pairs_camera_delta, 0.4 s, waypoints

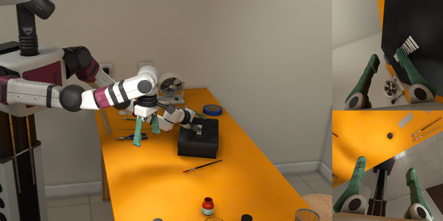R -65 87 1433, -3 91 40, -53 33 -78, 100. L 167 60 2076, 66 22 72, -39 92 8, 45. Camera 1761, 3 -91 -40

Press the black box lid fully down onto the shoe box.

R: position x=+2 y=+0 z=+1 rotation rx=+0.0 ry=+0.0 rz=+0.0 | L: position x=+0 y=+0 z=+0 rotation rx=-0.4 ry=+0.0 rz=-0.1 grip=+1
